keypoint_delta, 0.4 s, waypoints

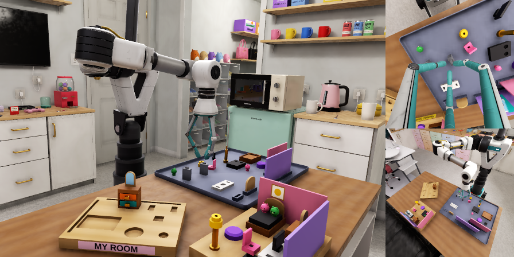R 50 295 1002, 0 100 0, 100 0 -2, 22, tips 0 -17 200, 15 8 199, -15 8 199. Base. Camera 374, 1 20 98, 100 -3 0

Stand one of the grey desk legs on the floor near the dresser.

R500505500495500500504500500t500499499i502501500m499501500 B500500500
